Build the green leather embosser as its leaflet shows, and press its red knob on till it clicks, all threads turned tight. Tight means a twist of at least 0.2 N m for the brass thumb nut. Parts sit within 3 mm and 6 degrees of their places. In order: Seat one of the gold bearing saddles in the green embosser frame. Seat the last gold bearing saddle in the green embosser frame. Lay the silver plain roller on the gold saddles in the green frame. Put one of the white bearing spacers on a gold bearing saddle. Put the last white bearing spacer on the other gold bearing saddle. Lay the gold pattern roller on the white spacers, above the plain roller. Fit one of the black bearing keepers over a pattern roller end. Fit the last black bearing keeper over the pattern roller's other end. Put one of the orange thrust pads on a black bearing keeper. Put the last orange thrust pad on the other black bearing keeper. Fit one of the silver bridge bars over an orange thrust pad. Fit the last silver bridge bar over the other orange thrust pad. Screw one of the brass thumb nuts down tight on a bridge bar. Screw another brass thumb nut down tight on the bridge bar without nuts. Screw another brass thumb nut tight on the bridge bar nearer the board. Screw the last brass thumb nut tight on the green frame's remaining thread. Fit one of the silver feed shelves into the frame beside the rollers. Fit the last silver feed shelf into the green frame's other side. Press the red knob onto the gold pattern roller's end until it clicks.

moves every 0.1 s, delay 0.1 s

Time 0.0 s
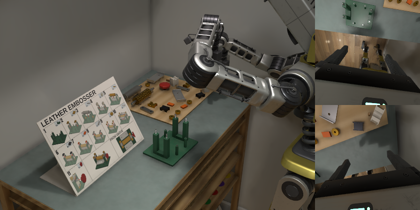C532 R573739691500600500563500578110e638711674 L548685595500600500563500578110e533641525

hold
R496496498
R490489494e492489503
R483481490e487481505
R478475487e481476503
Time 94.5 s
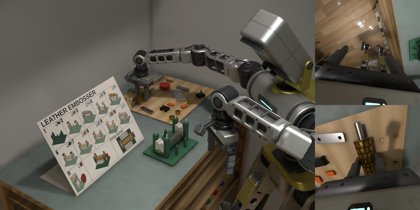C532 R481761694501600500416501555039e549695674 L548703496500600500468500595110e599660446

R500478499
R500468499
R501462496
R505463483
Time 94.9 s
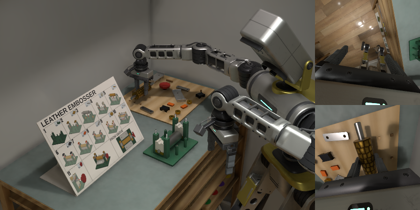C532 R481750693501600500416501555039e551692675 L548703496500600500468500595110e599660446

R510468470
R513475460
R515481456
R515485454499501500500
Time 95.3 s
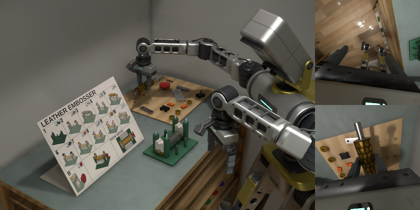C532 R486741678500600501416500555039e558690679 L548703496500600500468500595110e599660446

R516487454
R516488453
R516488453
R515488453
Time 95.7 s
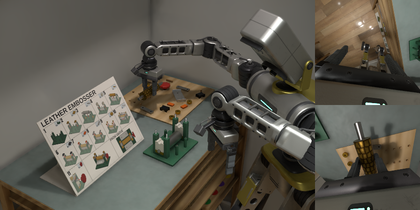C532 R493737658500600500417500556039e561689681 L548703496500600500468500595110e599660446

R515488453500501500500
R515488453
R515488453
R515488453499500500500
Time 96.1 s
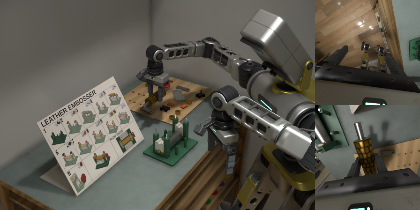C532 R500733638500600501418500557039e558690679 L548703496500600500468500595110e599660446

R515489453e484497491 Le500500500
R516488454
R516488454500501500500
R516489454
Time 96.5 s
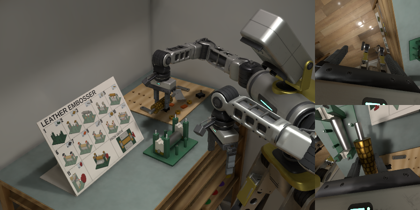C532 R507730618500600500418500557039e550689674 L548703496500600500468500595110e599660446

R515491454
R514496458
R512501463
R509506474
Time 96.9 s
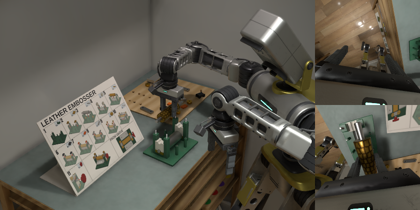C532 R513729600500600500418500558039e539689665 L548703496500600500468500595110e599660446

R505509485
R502507494
R501504499
R501500500
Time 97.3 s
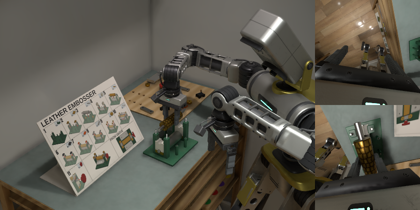C532 R514734596500600500418500558039e537691663 L548703496500600500468500595110e599660446

hold
hold
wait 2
R500502499500501500500e500497501
R500508499
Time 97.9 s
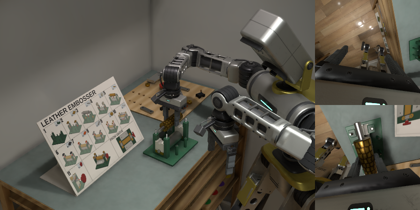C532 R514735595500600500418500558039e537691663 L548703496500600500468500595110e599660446

R500511500
R500511500
R501512500
R501514500
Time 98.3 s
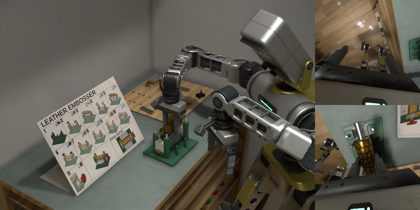C532 R514742595500600500419500558039e538693663 L548703496500600500468500595110e599660446

R501512500
R500508500
R500503500
R501501500
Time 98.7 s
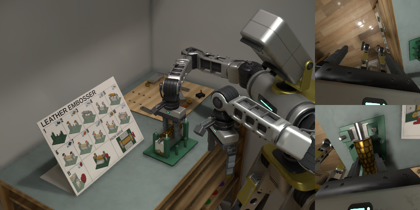C532 R514748596501600500419500558039e538695664 L548703496500600500468500595110e599660446

hold
hold
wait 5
R501499499500500501510
hold
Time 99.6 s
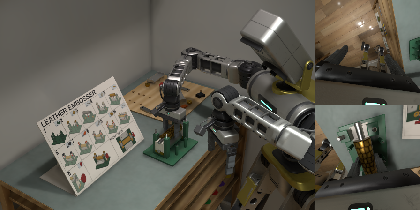C532 R514749595500600500419500558044e538695664 L548703496500600500468500595110e599660446

R501499500
R500501501500500499500
R500496501
R501488500
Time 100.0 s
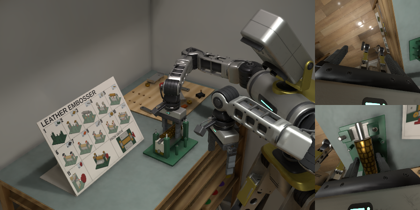C532 R514747596500600500419500558049e538695664 L548703496500600500468500595110e599660446

R500478500
R500469500
R499463506500502500500
R499460516500506500500
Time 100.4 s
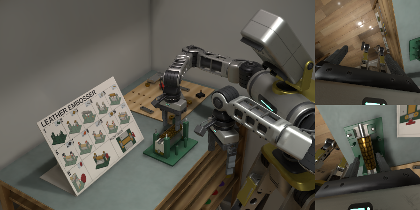C532 R514735596500600500419500559049e538691664 L548703496500600500468500595110e599660446

R498471533500515500490
R497492552500526500500
R496508564500535499500
R496514566500541499500
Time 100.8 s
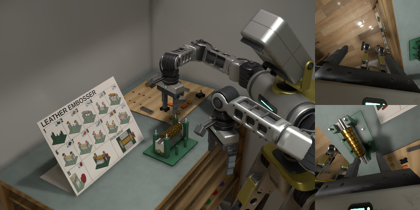C532 R513729617500600499446501584049e552689676 L548703496500600500468500595110e599660446

R496514565501544500500
R496514566501545500500
R496515566501545500500
R495517565501542500500
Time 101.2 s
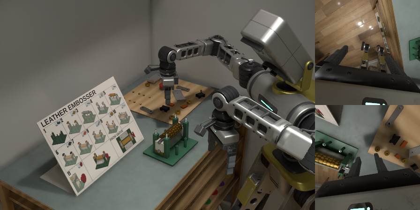C532 R511736646501600499511500599039e571688685 L548703496500600500468500595110e599660446

R496519559501536501500e523499506
R497523551501528501500e517500504
R497524536500518500500e509500502
R498522519500508500500e503500501
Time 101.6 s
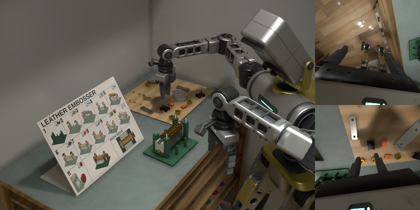C532 R509745668500600499552500585039e579687686 L548703496500600500468500595110e599660446

R499517506
R500511501
R500506500
hold
